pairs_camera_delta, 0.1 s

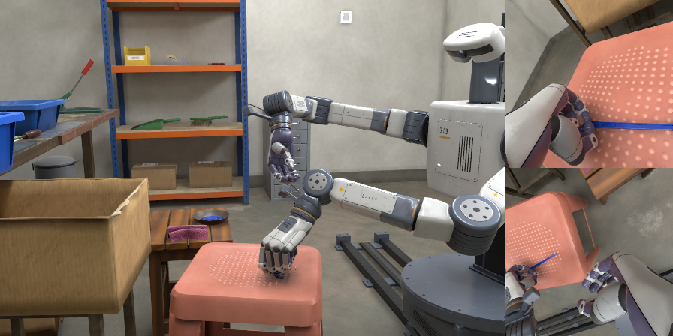R 96 13 1248, 34 58 -74, -29 81 50, 18, tips 15 30 124, 21 63 125, 4 63 126, -12 65 122, -28 66 109. L 54 242 1043, -3 98 18, 80 -8 59, 0, tips 18 -39 106, 19 -54 107, 7 -44 63, -10 -41 57, -22 -41 51. Camera 898, -1 -98 -20

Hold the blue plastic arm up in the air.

R: position x=+0 y=+0 z=+0 thumb thumb_x=+0 thumb_y=-1 thumb_z=+0 index index_x=+0 index_y=+0 index_z=+0 ring ring_x=+0 ring_y=+0 ring_z=+0 little little_x=+0 little_y=+0 little_z=+0 | L: position x=+0 y=-1 z=+0 rotation rx=+0.0 ry=+0.0 rz=-0.1 grip=+1 thumb thumb_x=+1 thumb_y=-4 thumb_z=-2 index index_x=+1 index_y=+4 index_z=-2 middle middle_x=+0 middle_y=-2 middle_z=+0 ring ring_x=+0 ring_y=-1 ring_z=-1 little little_x=+0 little_y=+0 little_z=+0
